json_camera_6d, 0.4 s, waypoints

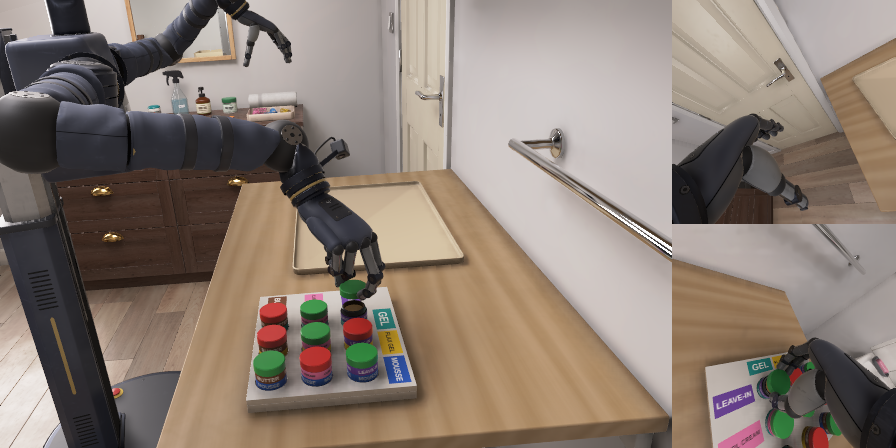R 25 87 787, 6 92 39, 75 21 -62, 33, tips 15 22 124, 24 70 125, 6 70 125, -11 43 56, -22 42 51. L -188 -449 1490, 6 92 38, -95 17 -28, 96, tips 15 12 123, 21 -106 124, 4 -106 125, -13 -107 122, -28 -104 102. Base. Camera 467, -6 -92 -38
{"right": {"position": [0.025, 0.087, 0.787], "rotation": [0.657, -0.327, 0.679, 0.752, 0.214, -0.624], "gripper": 0.033, "thumb": [0.015, 0.022, 0.124], "index": [0.024, 0.070, 0.125], "middle": [0.006, 0.070, 0.125], "ring": [-0.011, 0.043, 0.056], "little": [-0.022, 0.042, 0.051]}, "left": {"position": [-0.188, -0.449, 1.490], "rotation": [0.321, 0.347, -0.881, -0.945, 0.174, -0.276], "gripper": 0.096, "thumb": [0.015, 0.012, 0.123], "index": [0.021, -0.106, 0.124], "middle": [0.004, -0.106, 0.125], "ring": [-0.013, -0.107, 0.122], "little": [-0.028, -0.104, 0.102]}, "base": [0.000, 0.000, 0.000]}

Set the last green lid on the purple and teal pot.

{"right": {"position": [0.023, 0.090, 0.784], "rotation": [0.669, -0.321, 0.670, 0.741, 0.221, -0.634], "gripper": 0.019, "thumb": [0.016, 0.039, 0.120], "index": [0.023, 0.062, 0.124], "middle": [0.006, 0.063, 0.122], "ring": [-0.011, 0.042, 0.056], "little": [-0.021, 0.042, 0.051]}, "left": {"position": [-0.188, -0.449, 1.490], "rotation": [0.321, 0.347, -0.881, -0.945, 0.174, -0.276], "gripper": 0.096, "thumb": [0.015, 0.012, 0.123], "index": [0.021, -0.106, 0.124], "middle": [0.004, -0.106, 0.125], "ring": [-0.013, -0.107, 0.122], "little": [-0.028, -0.104, 0.102]}, "base": [0.000, 0.000, 0.000]}
